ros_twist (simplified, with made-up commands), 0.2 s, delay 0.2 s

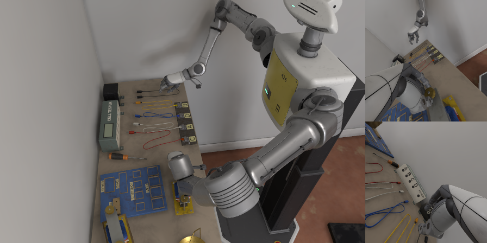R 523 -460 132, 48 -24 -84, 86 31 40, 22, tips 14 24 134, 17 77 135, 7 47 80, -11 43 71. L 512 73 117, 1 -5 -100, -8 100 -5, 17, tips 16 -35 133, 26 -71 136, 6 -65 135, -11 -47 60. Base. Camera 590 752 1109, -10 -70 -71, -99 14 0

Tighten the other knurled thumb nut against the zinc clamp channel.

right_twist: {linear: {x: 0.000, y: 0.000, z: 0.000}, angular: {x: 0.00, y: 0.00, z: 0.00}}
right_gripper: {position: 0.022}
right_thumb: {thumb_x: 0.000, thumb_y: 0.000, thumb_z: 0.000}
right_index: {index_x: 0.000, index_y: 0.000, index_z: 0.000}
right_middle: {middle_x: 0.000, middle_y: 0.000, middle_z: 0.000}
right_ring: {ring_x: 0.000, ring_y: 0.000, ring_z: 0.000}
left_twist: {linear: {x: 0.002, y: -0.001, z: 0.000}, angular: {x: -0.01, y: -0.03, z: -0.22}}
left_gripper: {position: 0.002}
left_thumb: {thumb_x: 0.000, thumb_y: 0.000, thumb_z: 0.000}
left_index: {index_x: 0.000, index_y: 0.000, index_z: 0.000}
left_middle: {middle_x: 0.000, middle_y: 0.000, middle_z: 0.000}
left_ring: {ring_x: 0.000, ring_y: 0.000, ring_z: 0.000}
cmd_vel: {linear: {x: 0.000, y: 0.000}, angular: {z: 0.00}}
